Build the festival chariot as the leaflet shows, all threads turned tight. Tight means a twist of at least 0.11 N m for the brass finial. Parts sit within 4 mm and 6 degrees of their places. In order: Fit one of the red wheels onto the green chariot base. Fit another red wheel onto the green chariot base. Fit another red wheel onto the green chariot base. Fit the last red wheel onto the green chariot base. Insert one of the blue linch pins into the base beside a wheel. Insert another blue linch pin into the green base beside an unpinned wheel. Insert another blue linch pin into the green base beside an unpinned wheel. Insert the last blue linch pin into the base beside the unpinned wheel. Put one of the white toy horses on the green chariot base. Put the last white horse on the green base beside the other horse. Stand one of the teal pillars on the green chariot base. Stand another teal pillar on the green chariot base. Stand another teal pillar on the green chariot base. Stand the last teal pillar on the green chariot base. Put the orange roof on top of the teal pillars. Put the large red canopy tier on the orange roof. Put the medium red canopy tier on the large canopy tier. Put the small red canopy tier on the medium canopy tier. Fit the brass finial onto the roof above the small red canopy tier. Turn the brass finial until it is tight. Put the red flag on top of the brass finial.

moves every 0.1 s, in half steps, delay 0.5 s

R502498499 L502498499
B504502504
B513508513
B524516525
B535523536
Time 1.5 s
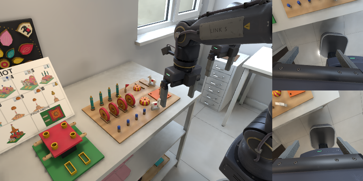C534 R593585413500600500589499545110e669508406 L542591370500600500589500545110e577505305

B543529545
B548532550
B549533551
B548533550
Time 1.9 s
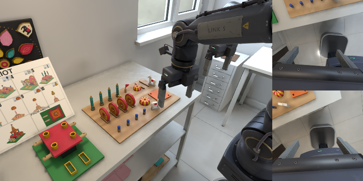C534 R589585413500600500588500548110e666508408 L538590369500600500588500547110e575505305

B542529545
B534523536
B524516526
B512508513
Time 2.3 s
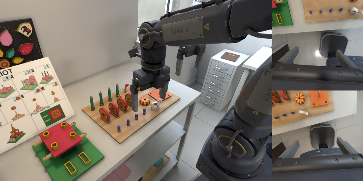C534 R558585416500600500581499559110e638508419 L514591365500600500581500559110e561505306

hold
hold
hold
hold
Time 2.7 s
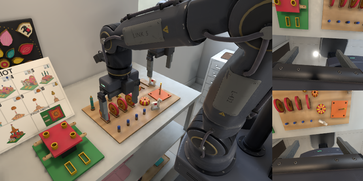C534 R529585413501600500572499569110e607508427 L492591357500600500573500569110e546505305

hold
hold
hold
R520498509 L495498521500500500460
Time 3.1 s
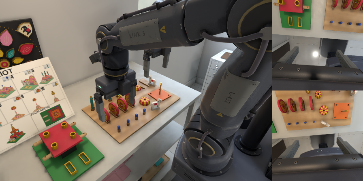C534 R528585412500600500571499570110e602508428 L492590356500600500572500570110e544505304

R543500519 L482500545500500500460
R566500533 L470500571500500500460
R585498540 L463502588
R594498544 L461504597500500502460
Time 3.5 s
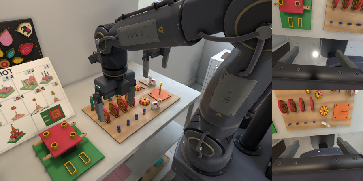C534 R527585413501600500571499570110e601508428 L491591356500600500572500570110e543505305

R596498545 L458504599501500502460
R596498545 L458506599502498500460
R596498545 L457510598502498500469
R595500547 L457518596
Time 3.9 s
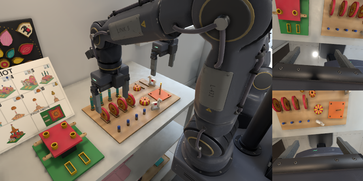C534 R537586418500600500571499570110e610506430 L486591367501600500572500570094e536505311

R593500546 L462526585
R595498547 L475532558
R594498544 L489532526
R594498542 L496518507
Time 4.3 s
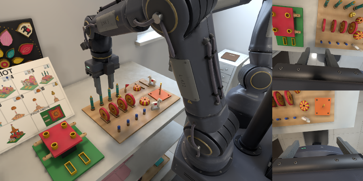C534 R558585428500600500571500570110e630504429 L476592389501600500571500570037e521507327

R596500545 L500506500
R593500546
R593500546
R592498544
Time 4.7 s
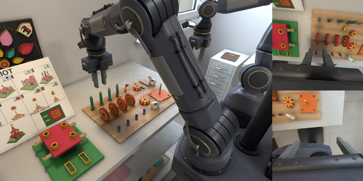C534 R578585438500600500571500570110e649505422 L469599405501600500571500570027e510514343

R584498542
R564498533 L500500498
R544498521
R522498510
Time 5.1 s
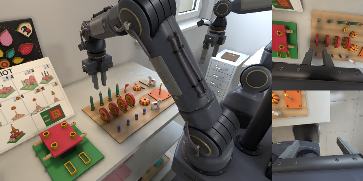C534 R599586448500600500571500570110e663508411 L469600405500600500571500570027e509514344

R508498502
R502500499502500500500
R500500498
hold
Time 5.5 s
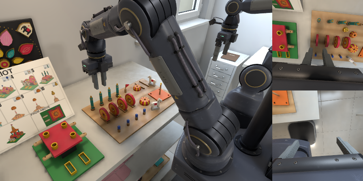C534 R615586456500600500571500570110e669510403 L469601405500600500571500570027e509514344

hold
hold
hold
L503496497
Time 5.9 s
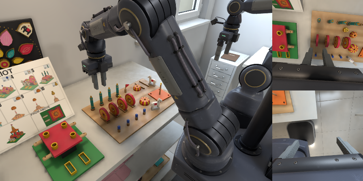C534 R616586457500600500571500570110e669510401 L469601405500600500571500570027e509514344

hold
R500498498
hold
R502498499
L500508498
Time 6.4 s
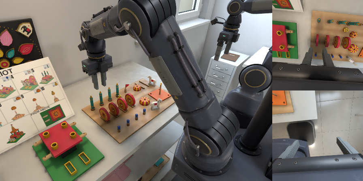C534 R616586457500600500571499570110e669510401 L469601405500600500571500570027e509514344

L500522498
L500544498
L499566498
L499580498500500502500
L500580500
L500566500
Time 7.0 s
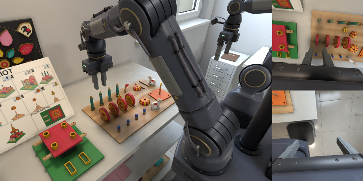C534 R616585457500600500571499570110e670510401 L469601405500600500571500570027e509514344

L500544498
L500526498
hold
L500502498
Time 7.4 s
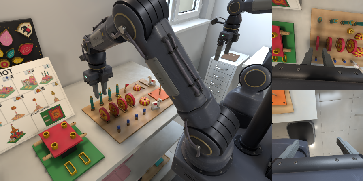C534 R616585457500600500571499570110e670510401 L469614405500600500571500570027e506518347

hold
hold
R500498498 L502514500
L502528500
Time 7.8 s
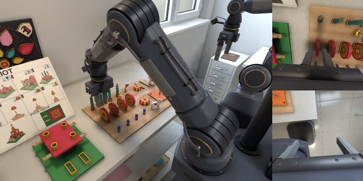C534 R616585457500600500571499570110e670510401 L469625405500600500571500570027e503521351

L500532500500500498500
L500526500
L502516499
hold
hold
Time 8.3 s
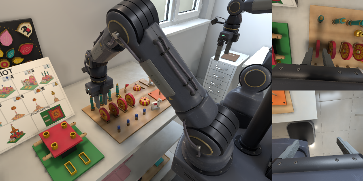C534 R616585457500600500571499570110e670510401 L469627405499600500571500570027e502522352

L500498498500500500472
hold
hold
hold
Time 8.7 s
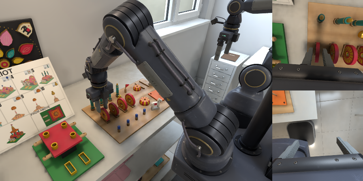C534 R616585457500600500571499570110e670510401 L469633406500600500571500570027e500524354

hold
hold
hold
hold
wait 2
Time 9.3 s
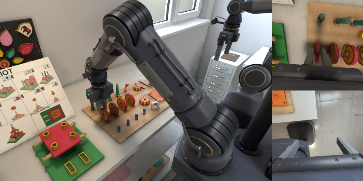C534 R616585457500600500571499570110e670510401 L469633405500600500571500570014e500524354

L502478500
L497458497
L468452481
L437460465
L417478454
L415500454
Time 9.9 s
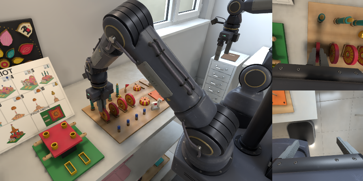C534 R616585457500600500571499570110e670510401 L469633405500600500571500570009e500524354

L417516454
L431524462
L460530478
L484532492
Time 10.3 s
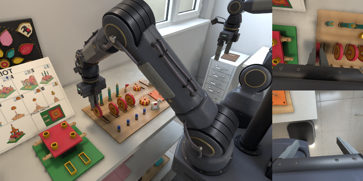C534 R616585457500600500571500570110e670510401 L459624401500600500571499570009e500523349

L499518498
L502504499
hold
hold
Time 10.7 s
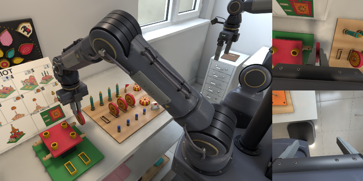C534 R616585456500600500571499570110e670510401 L443628392501600500571499570009e494529347

hold
hold
L495498495
L490498491
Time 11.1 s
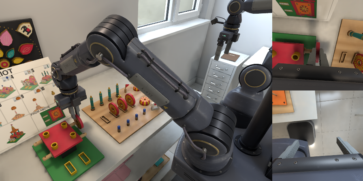C534 R616585456500600500571499570110e670510401 L442631392500600500571500570009e492531347

L488500489
L489498487
L487498484
L486498482
L486498482
L487498484
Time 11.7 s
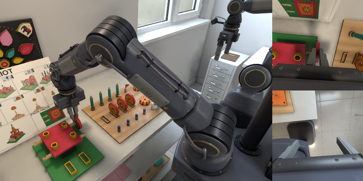C534 R616585456500600500571499570110e670510401 L440631391500600500571500570009e491532347

L492498492
hold
hold
hold
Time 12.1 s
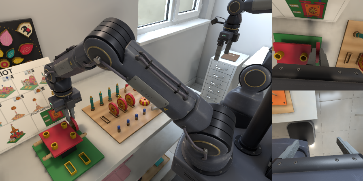C534 R616585456500600500571499570110e670510401 L437631387500600500571500570009e490533346

hold
L502500499500500502510
L502500499500500502507
hold
hold
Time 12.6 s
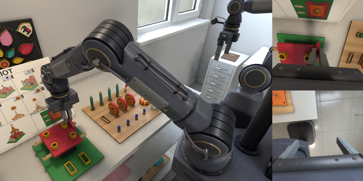C534 R616585456500600500571499570110e670510401 L435631386500600500571500570009e490533345

hold
hold
L500494498
L500478498
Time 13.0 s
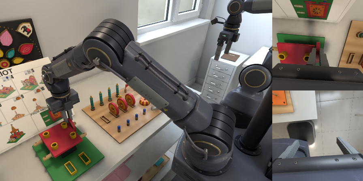C534 R616585456500600500571499570110e670510401 L436631386500600500571500570009e490533345

L506460501500500500512
L521450514
L539450524
L558458539
L574472550
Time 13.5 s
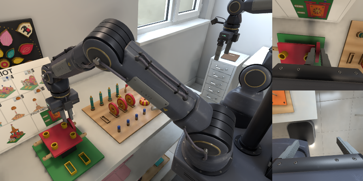C534 R616585456500600500571499570110e670510401 L436631386500600500571500570016e490533345

L581492554e524480510
L585506555
L583516554
L581518554
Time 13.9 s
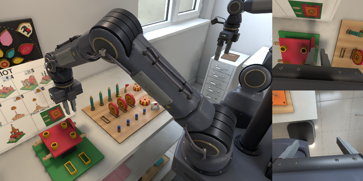C534 R616585456500600500571499570110e670510401 L441621390500600500571501570018e494528344

L581522554
L575522548
L557518537
L537510524
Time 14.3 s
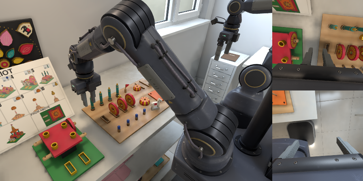C534 R616585457500600500571499570110e670511401 L459620402500600500571501570028e500523347

L520504511
L506500501
hold
hold
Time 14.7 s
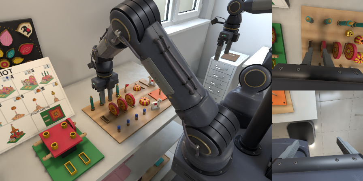C534 R616585457500600500571499570110e670510401 L475625413499600499571501570028e504521354

L499514498
L499530498502500499500
L499534498
L500528498
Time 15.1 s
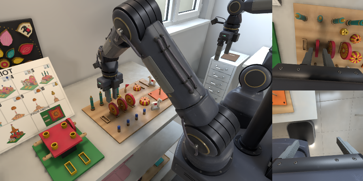C534 R616585457500600500571499570110e670511401 L479626415500600499571501570028e505522357

L500516498500502500500
hold
hold
L500498498500500500472
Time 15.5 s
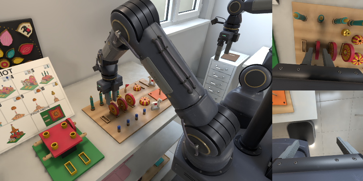C534 R616585457500600500571499570110e670511401 L478630415500600500571499570028e504523358

hold
hold
hold
hold
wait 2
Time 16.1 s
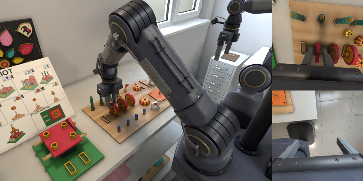C534 R616585457500600500571499570110e670511401 L478633415501600500572499570028e502525359

hold
L500476498
L497452495
L480432482
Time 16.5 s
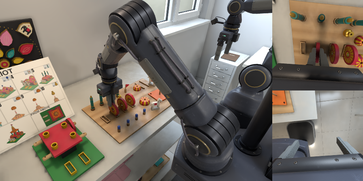C534 R616585457500600500571499570110e670511401 L478633415501600500572499570009e502525359

L461424465
L442432450
L430444441
L424452435
L420456434
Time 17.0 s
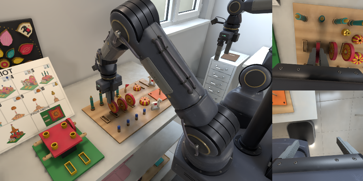C534 R616585457500600500571500570110e670511401 L477626414500600500572499570009e504523357

L420462434
L420464434
L418468432
L420472432
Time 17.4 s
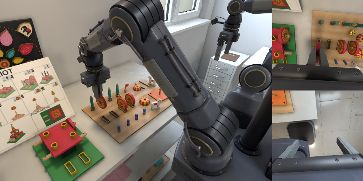C534 R616585457500600500571500570110e670511401 L464612404501600501572499570009e505519347

L418476432
L417480429
L418494432
L418506432
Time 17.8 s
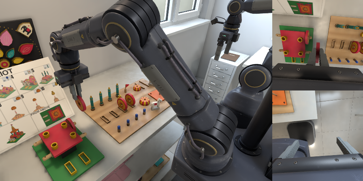C534 R616585457500600500571500570110e670510401 L446604389501600501572499570009e502520341

L422524435
L430544441
L442570452
L459586467
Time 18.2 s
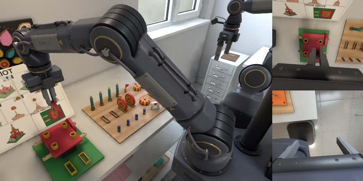C534 R616585456500600500571499570110e670511401 L428600374501600501572499570009e496525338

L476594480
L490588491
L500568500
L503548503
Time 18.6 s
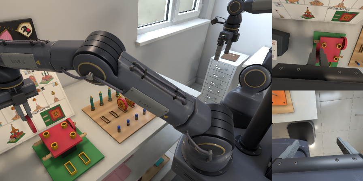C534 R616585456500600500571499570110e670511401 L411607361501600501572499570009e486537337

L503522503
hold
hold
hold
